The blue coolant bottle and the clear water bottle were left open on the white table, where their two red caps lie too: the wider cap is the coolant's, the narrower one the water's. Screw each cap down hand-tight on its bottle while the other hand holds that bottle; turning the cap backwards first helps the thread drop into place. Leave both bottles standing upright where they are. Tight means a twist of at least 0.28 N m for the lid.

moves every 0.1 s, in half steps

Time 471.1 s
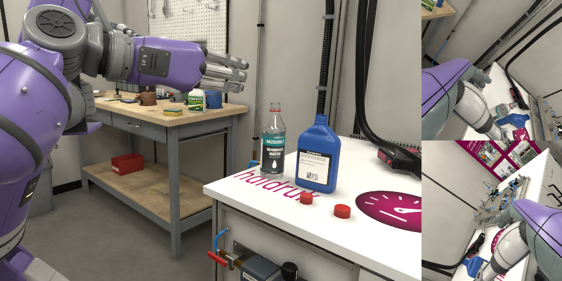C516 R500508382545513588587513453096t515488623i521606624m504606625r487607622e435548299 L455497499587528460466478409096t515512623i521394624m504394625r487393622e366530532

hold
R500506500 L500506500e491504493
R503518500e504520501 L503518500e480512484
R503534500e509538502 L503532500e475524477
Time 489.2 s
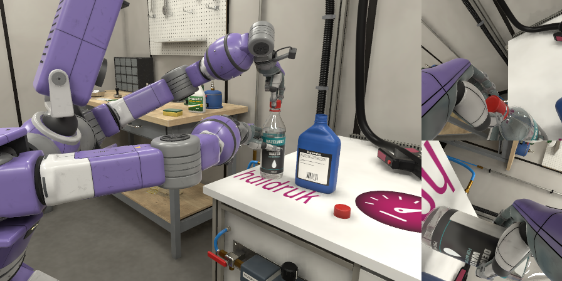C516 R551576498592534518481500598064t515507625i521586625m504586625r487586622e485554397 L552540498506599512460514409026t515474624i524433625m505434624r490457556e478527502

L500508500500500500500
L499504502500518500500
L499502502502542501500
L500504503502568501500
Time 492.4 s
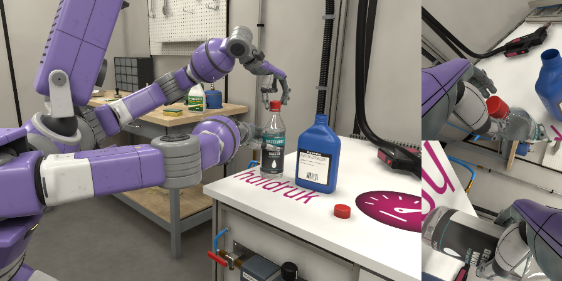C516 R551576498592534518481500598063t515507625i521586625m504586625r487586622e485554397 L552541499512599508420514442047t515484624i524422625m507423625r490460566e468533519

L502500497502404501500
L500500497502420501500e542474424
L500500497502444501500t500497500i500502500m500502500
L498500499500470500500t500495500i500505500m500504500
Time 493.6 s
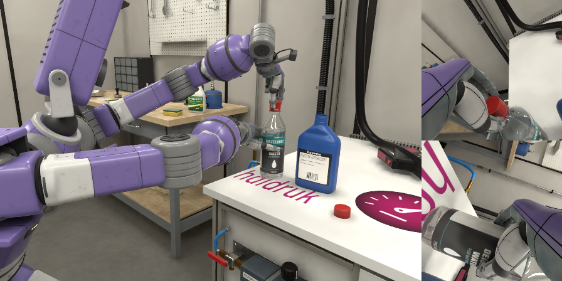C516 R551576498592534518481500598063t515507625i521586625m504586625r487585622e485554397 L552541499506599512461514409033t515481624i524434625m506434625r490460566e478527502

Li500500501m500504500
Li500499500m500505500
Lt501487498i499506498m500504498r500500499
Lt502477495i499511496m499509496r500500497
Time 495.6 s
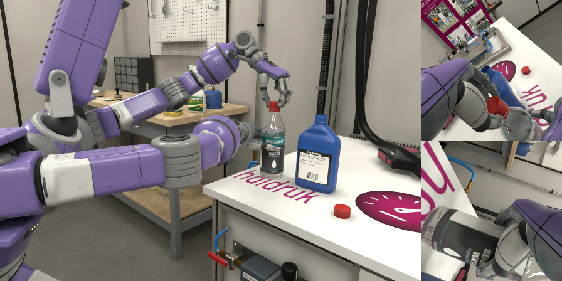C516 R551576498592534518481501598063t515507625i521586625m504586625r487585622e485554397 L552542498510599490425514565029t516479625i525434626m506435626r490457556e470537519

Lt500502499i500499499m500499499
Li500498499m500498499
Lt500505500i500493500m500493500r500501502
Lt500507500i500487500m500487500r500501505
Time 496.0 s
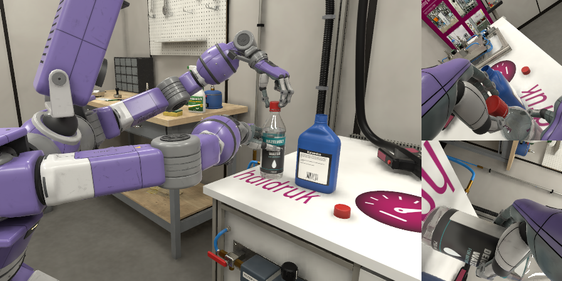C516 R551576498592534518481500598063t515507625i521586625m504586625r487585622e485554397 L552542498510599491425514564037t516482624i525430625m506430625r490458557e470538519

Lt500504500i499490500r500501505
Li499495500m500494500r500501506
L500500500500496500500t500499500i499500500m500499500r500501505
L500500500500480500500m500501500r500501504
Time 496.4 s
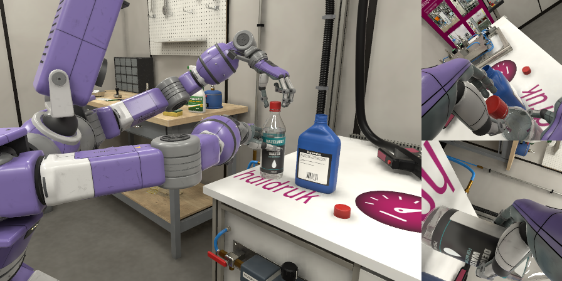C516 R551576498592534518481500598063t515507625i521586625m504586625r487585622e485554397 L552542499511599491423514562048t515485624i524422625m506422625r490460564e469538519

L500500500500460500500
L500500500502432501500r500500501e464500533
L498500499502410501500
L500500497500402500500
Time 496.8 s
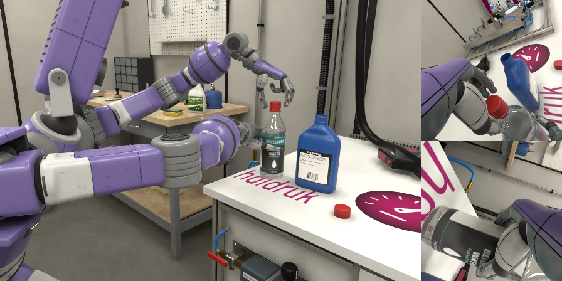C516 R551576498592534518481500598063t515507625i521586625m504586625r487585622e485554397 L552542499513599499402513513047t515484624i524422625m506422625r490460566e464538525

L502500497498400499500
L502500497500398500500
L500500497500398500500e535462449
L501498498501398498500
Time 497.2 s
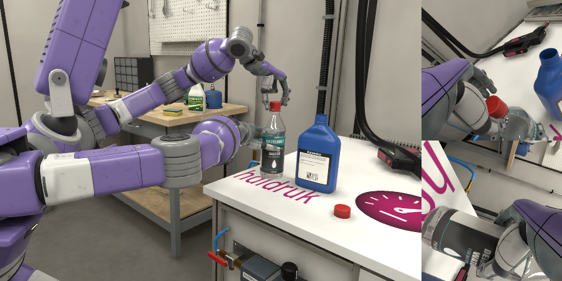C516 R551576498592534518481500598063t515507625i521586625m504586625r487585622e485554397 L552542499512599507419514442047t515484624i524422625m506422625r490460566e468532519

L501498498502402501500
L500500497502420501500
L500500497502444501500t500498500i500503500m500503500
L500500500502468501500t500495500i500505500m500505500
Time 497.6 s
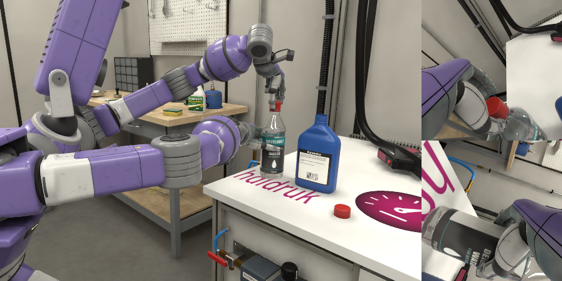C516 R551576498592534518481500598063t515507625i521586625m504586625r487585622e485554397 L552541499506599512459514410045t516484624i524424625m506424625r490460566e477528504

Li500505500m500505500
Lt499496500i500505500m500505500
Lt499497500i500505500m500505500
Lt500502500i500505500m500505500
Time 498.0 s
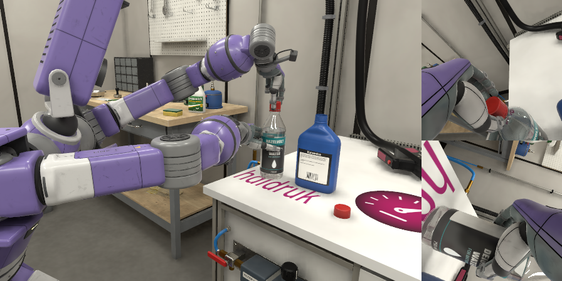C516 R551576498592534518481500598063t515508625i521586625m504586625r487585622e485554397 L552541499506599513461514409035t515480624i524430625m506430625r490460566e478527502

Lt500502500i500505500m500505500
Li500505500m500505500
Li500505500m500505500
Li500505500m500505500
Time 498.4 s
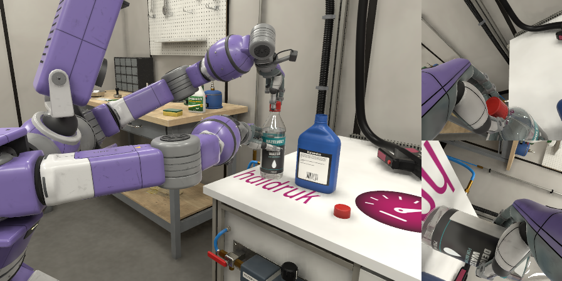C516 R551576498592534518481500598063t515507625i521586625m504586625r487585622e485554397 L552541499506599513461514409032t515482624i524436626m506436626r490460566e478527502

Lt500498500i500501500m500501500
Lt501485498i499506498m500505497r500500499
Lt502472493i498512495m500511494r500500497
Lt503466489i497517493m499516492
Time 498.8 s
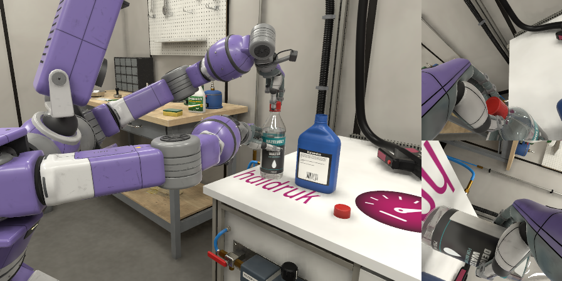C516 R551576498592534518481500598063t515507625i521586625m504586625r487585622e485554397 L552542499506599513460514409027t515479624i524437625m506437625r490460564e478527502

L498500499500504500500r500500497
L500500500500520500500t504467489i497518494m499517493r500500497
L499500502500540500500
L499500502498564499500r500500497e461510566
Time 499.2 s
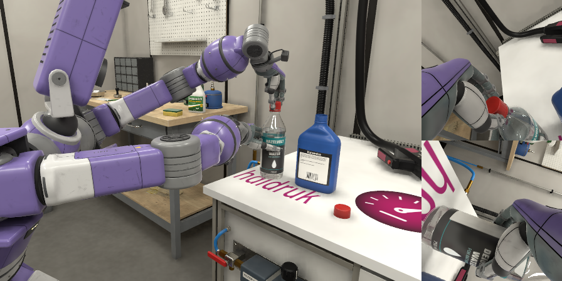C516 R551576498592534518481500598063t515507625i521586625m504586625r487585622e485554397 L552542499508599512442514419026t517478624i523437626m505438625r490460560e476529507

L499502502499582502500
L499502502500590500500t500467489r500499497
L499502502498590499500
L499502502498592499500
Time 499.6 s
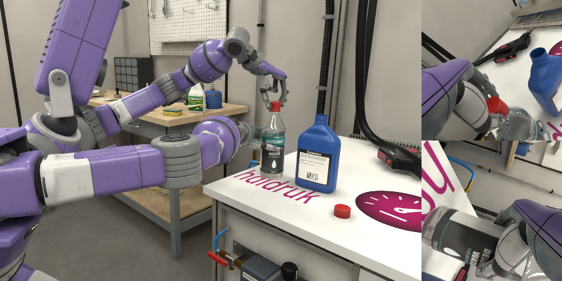C516 R551576498592534518481500598063t515507625i521586625m504586625r487585622e485554397 L552542499513599504405514472026t518478624i523437626m505438625r490459557e466534521

L500500503500592500500t499467489r500499499
L502500501500594500500e488516516
L502502501498590499500t492468489i498520493m501513494r500499499
L500500500498576499500t488468488i498520492r500499499
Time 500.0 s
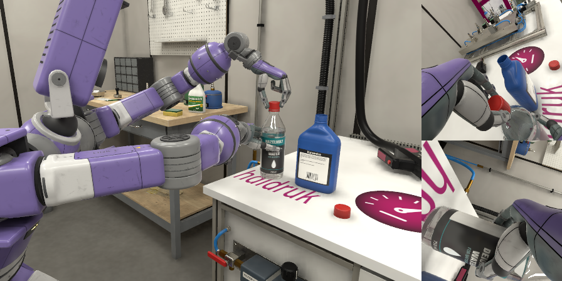C516 R551575498593534517482500598063t516507625i520586625m504586625r487585622e485554397 L552542499513599495407514535023t528477624i523436626m505442624r490458556e464538525

L500500500498556499500
L500500500500532500500t482468488m500510495
hold
Lt479468488m500509496
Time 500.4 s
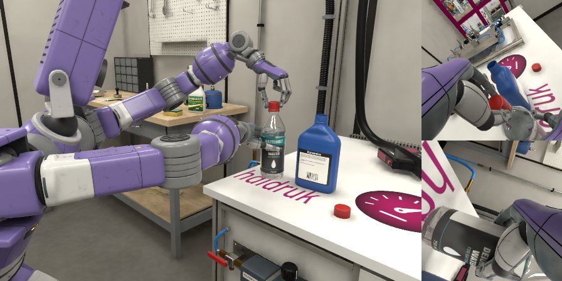C516 R551575498593534516483501599063t516507625i520586625m504586625r487585622e485554398 L552542499512599493415514551023t529476624i522435626m505442624r490457556e466538523

hold
Rt500536492r501495499 Lt486474492i499516495m500507497
L498500499499500502500t494492499i500506499m500502499
L498500499499496502500t500501500i500499500m500499500
